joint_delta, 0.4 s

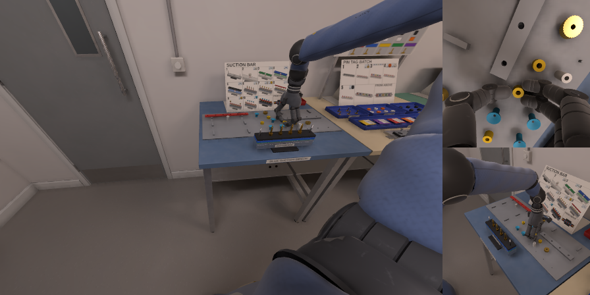R joints -18 128 -2 100 -60 30 -67, 625 -713 2, 0 -1 -100, -100 -1 0, 16, tips 0 -20 158, 15 19 160, -15 19 160. Torso joints 458. Base. Camera 130 -48 428, 69 -36 -63, -47 -88 0

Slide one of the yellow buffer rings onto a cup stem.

R500500500500500500500490t500503500i500492500m500496500 B500500500
